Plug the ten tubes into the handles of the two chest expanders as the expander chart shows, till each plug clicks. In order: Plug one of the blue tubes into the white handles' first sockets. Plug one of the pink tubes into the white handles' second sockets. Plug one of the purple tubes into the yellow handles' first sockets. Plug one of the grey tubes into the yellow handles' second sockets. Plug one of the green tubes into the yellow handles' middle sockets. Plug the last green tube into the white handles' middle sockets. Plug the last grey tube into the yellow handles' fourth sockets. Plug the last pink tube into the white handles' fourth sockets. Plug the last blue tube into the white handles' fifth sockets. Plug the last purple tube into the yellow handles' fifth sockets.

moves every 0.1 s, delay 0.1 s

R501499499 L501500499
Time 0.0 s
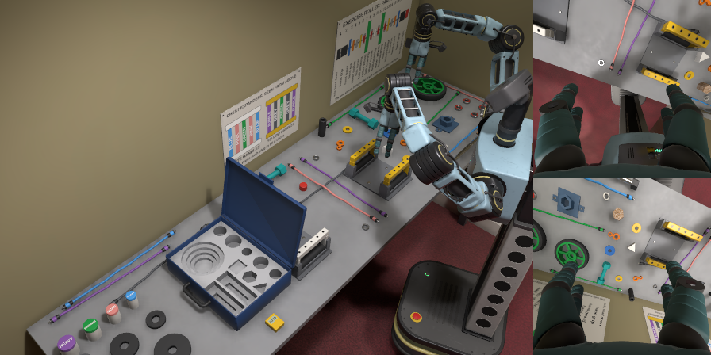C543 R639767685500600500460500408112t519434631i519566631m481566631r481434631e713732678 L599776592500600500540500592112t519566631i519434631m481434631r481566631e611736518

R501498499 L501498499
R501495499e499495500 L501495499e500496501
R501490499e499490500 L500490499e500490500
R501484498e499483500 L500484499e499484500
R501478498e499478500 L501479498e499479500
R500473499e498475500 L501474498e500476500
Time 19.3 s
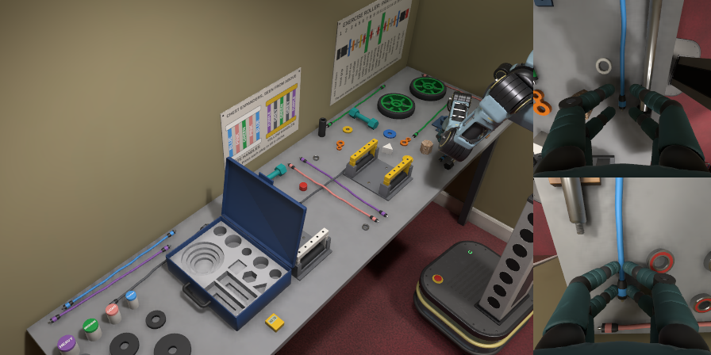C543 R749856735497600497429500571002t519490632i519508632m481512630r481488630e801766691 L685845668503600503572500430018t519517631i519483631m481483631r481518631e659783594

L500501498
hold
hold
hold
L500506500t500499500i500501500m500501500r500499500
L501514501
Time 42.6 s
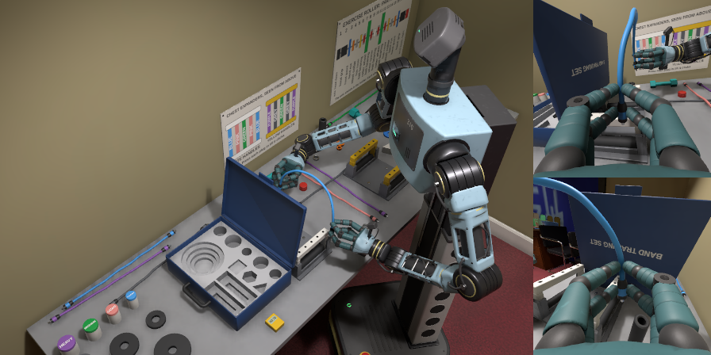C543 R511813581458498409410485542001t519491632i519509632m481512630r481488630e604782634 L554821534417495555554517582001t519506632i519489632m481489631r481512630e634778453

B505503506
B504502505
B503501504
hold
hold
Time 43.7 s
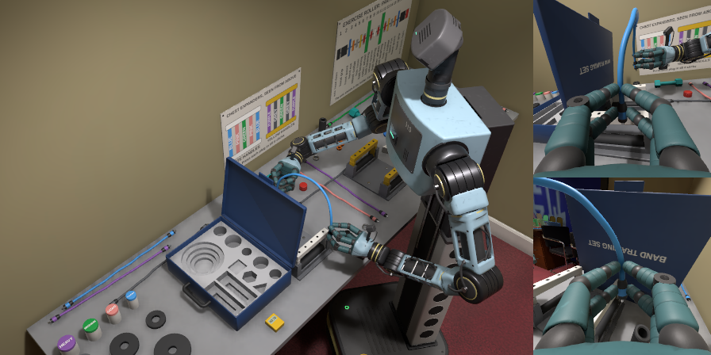C543 R509813577460499408410485540001t519491632i519509632m481512630r481488630e600782631 L552821531416495554552517584001t519506632i519489632m481489631r481512630e634778452

R499501492500502498500 L494498500502490499500
R498501489499502497500 L491497500503486499500
R498501485499503496500 L488496499503482498500
R497502483499504496500 L486496499503479498500
R497502482499504496500 L485496499503477498500
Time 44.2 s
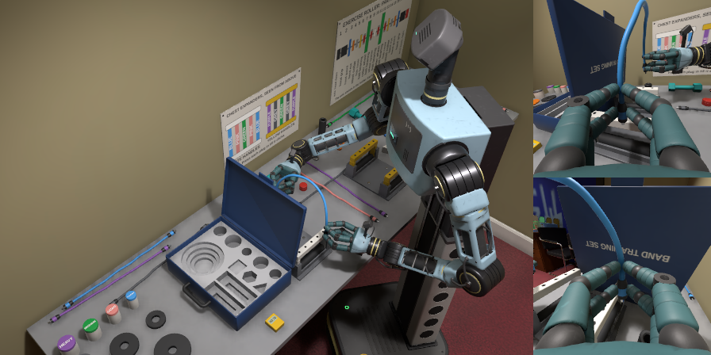C543 R508814573457499410410489543001t519491632i519509632m481512630r481488630e600783630 L548819531407495537536514592001t519506632i519489632m481489631r481512630e638780459

R496502482499504496500 L485496500503477498500
R496502482499504495500 L484495500504477498500
R496502482499504495500 L484495500504477497500
R497502482499504495500 L484495500504477497500
R497502482499504496500 L484495499504477497500
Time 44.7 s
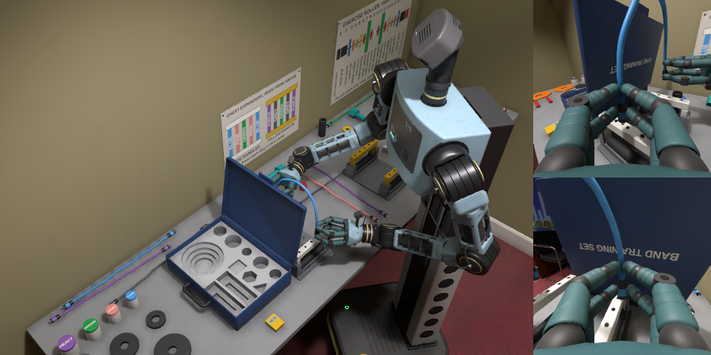C543 R506815565452501412412496548001t519491632i519509632m481512630r481488630e601784626 L540818530400496503503508600001t519506632i519489632m481489631r481512630e643783479

R495503482499503496500 L484496498503478498500
R494504482500503496500 L484499497503480498500
R491506481500502497500 L483502493502485498500
R489509481500502498500 L483506489502490499500
R487510482 L484508486
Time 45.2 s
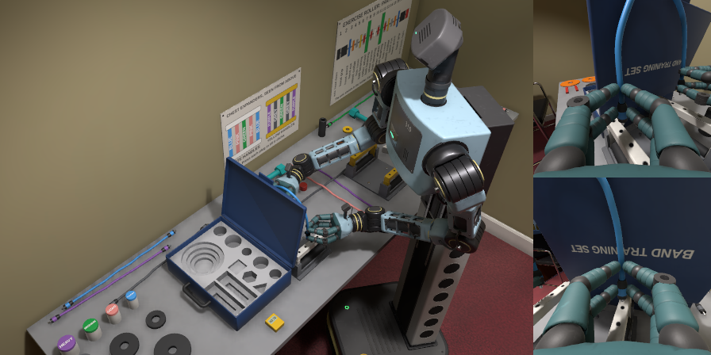C543 R503817557448503415414501552001t519491632i519509632m481512630r481488630e600786622 L533817528403500474474504597001t519506632i519489632m481489631r481512630e639784497

R487510483 L485510485
R490508487 L489508488
R493506491 L493506491
hold
L500501498
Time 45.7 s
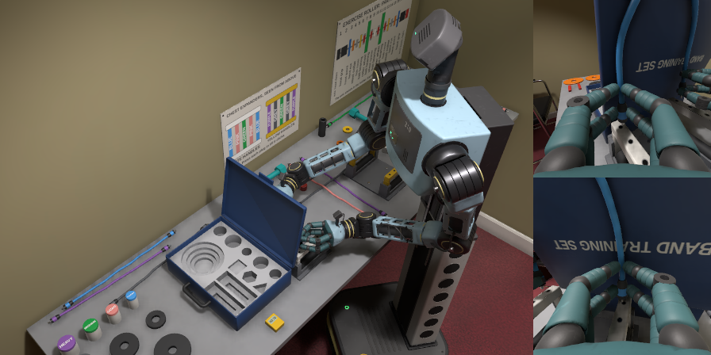C543 R498821551448503415415502552001t519491632i519509632m481512630r481488630e594787615 L527821523404500471471503596001t519506632i519489632m481489631r481512630e634785498

hold
hold
R500500498 L500500498
R498500497 L499501497
R497500497 L498501496
R497500497 L498501496
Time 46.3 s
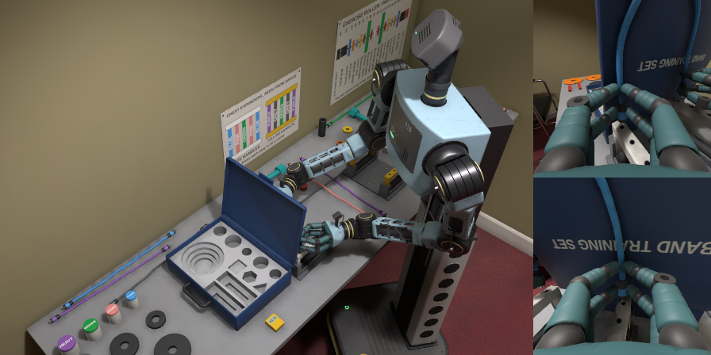C543 R497821551447503415415502553001t519491632i519509632m481512630r481488630e594788615 L527821522404500471471503596001t519506632i519489632m481489631r481512630e634786497

L499500497
hold
hold
hold
R501501499 L502501500498499502500
R502502499501500501500 L503502501495499504500
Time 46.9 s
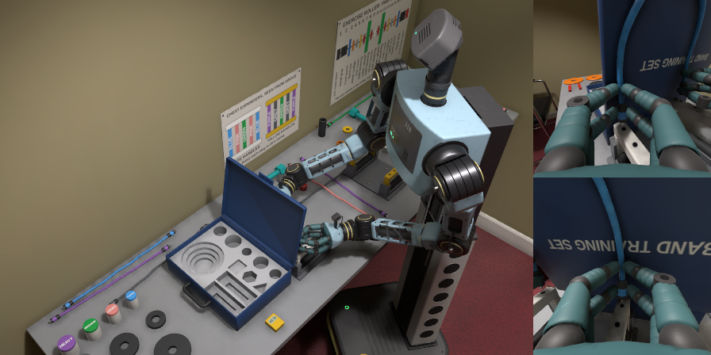C543 R496821550447503415415502553001t519491632i519509632m481512630r481488630e593788614 L526821521404500471471503596001t519506632i519489632m481489631r481512630e634786497

R502504499 L503504501495500504500
R501505499501500501500 L502505500
R501506499 L502506500
R501506500 L501506500
R502506500501500500500 L501506500
